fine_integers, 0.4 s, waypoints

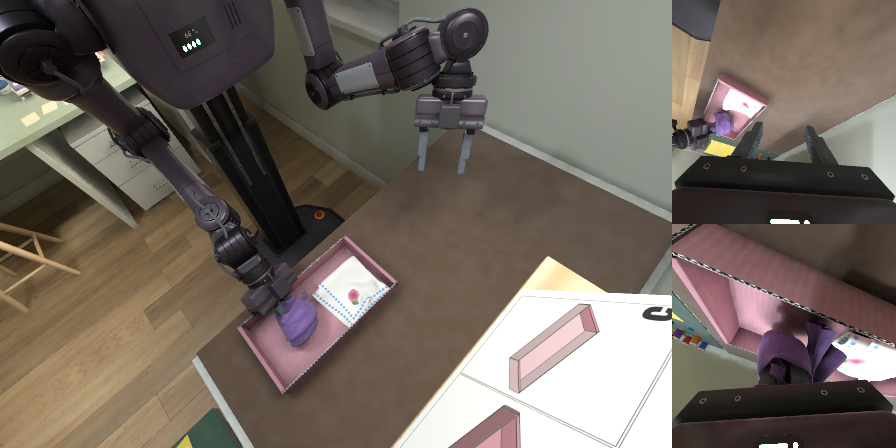R 445 -205 69, 71 -5 -70, -27 90 -34, 13. L 493 178 273, 27 -38 -88, 84 54 2, 60. Base. Camera 696 -196 736, -46 28 -84, 68 72 -14
44458,-20543,6907,-5014,23061,-2757,1280,49315,17835,27283,12940,23597,-2918,5964,0,0,0

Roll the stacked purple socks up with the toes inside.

45641,-21792,7220,-5002,25083,-3324,1580,49310,17827,27289,12938,23594,-2925,5964,-1,0,-3
